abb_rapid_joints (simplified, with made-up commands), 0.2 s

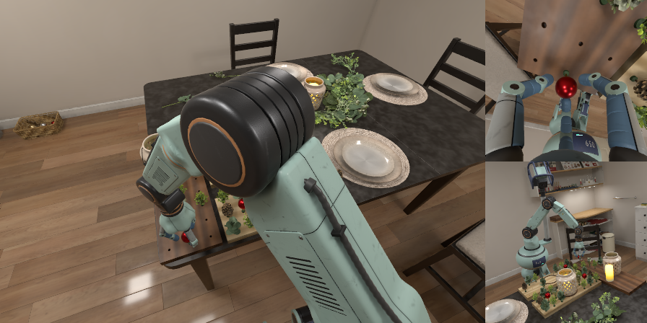R joints -33 33 105 -7 40 133, 371 261 84, -7 -4 -100, -8 -100 5, 46, tips 0 -31 147, 27 16 147, -26 15 147. Torso joints 250. Base. Head -18 48. Camera 49 186 736, 63 -21 -74, -31 -95 0
MoveAbsJ [-33.2,32.5,104.7,-7.3,40.0,133.3], v10, fine, tool0;
g_MoveTo 45.9;
Set_thumb [0.0,-31.1,146.7];
Set_index [27.0,15.6,147.0];
Set_middle [-26.3,15.4,146.8];
Set_torso [250.2];
Set_base [0.0,0.0,0.0];
Set_head [-18.1,48.1];

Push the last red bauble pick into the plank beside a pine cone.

MoveAbsJ [-33.2,32.4,104.8,-7.3,39.9,133.3], v10, fine, tool0;
g_MoveTo 36.0;
Set_thumb [0.0,-26.1,146.7];
Set_index [22.0,12.6,147.0];
Set_middle [-21.3,12.4,146.8];
